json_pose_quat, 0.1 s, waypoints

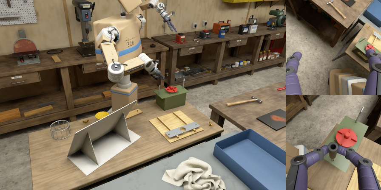R 342 -89 259, 14 72 -68, 98 -19 0, 12, tips 0 -15 145, 0 13 145. L 294 428 496, 65 -19 -73, -2 -97 24, 126, tips 0 75 146, 0 -74 147. Base. Camera 755 -1467 924, -32 81 -49, 93 37 1
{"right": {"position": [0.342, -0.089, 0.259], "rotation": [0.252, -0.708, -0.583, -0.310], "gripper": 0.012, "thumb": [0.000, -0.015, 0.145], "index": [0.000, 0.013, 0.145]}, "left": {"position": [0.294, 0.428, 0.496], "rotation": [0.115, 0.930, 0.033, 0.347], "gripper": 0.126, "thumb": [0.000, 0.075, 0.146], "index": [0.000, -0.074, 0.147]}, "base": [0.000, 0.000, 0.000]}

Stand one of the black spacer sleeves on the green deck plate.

{"right": {"position": [0.342, -0.088, 0.259], "rotation": [0.255, -0.706, -0.581, -0.314], "gripper": 0.000, "thumb": [0.000, 0.000, 0.139], "index": [0.000, -0.008, 0.136]}, "left": {"position": [0.294, 0.428, 0.497], "rotation": [0.114, 0.930, 0.033, 0.348]}, "base": [0.001, 0.001, 0.000]}
